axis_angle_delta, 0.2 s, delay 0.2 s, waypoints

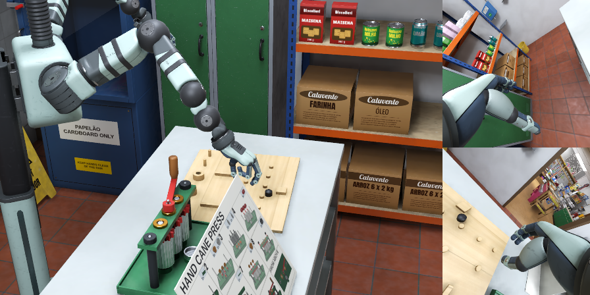R 482 -539 134, 2 2 -100, 74 -67 0, 35, tips 12 16 104, 20 63 105, 6 63 105, -8 34 56. L 490 276 246, 0 0 -100, -100 0 0, 81, tips 13 10 103, 18 -89 104, 3 -89 105, -11 -90 102. Base. Camera -88 -1901 1013, 31 83 -47, 93 -36 -3

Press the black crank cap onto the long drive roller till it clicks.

right position: 10.5 6.9 -5.4; rotation: -0.05 0.09 -0.99 11.5; gripper: 3.5; thumb: 0.0 0.0 0.0; index: 0.0 0.0 0.0; middle: 0.0 0.0 0.0; ring: 0.0 0.0 0.0
left position: 0.0 0.0 0.0
base: 0.0 0.0 0.0
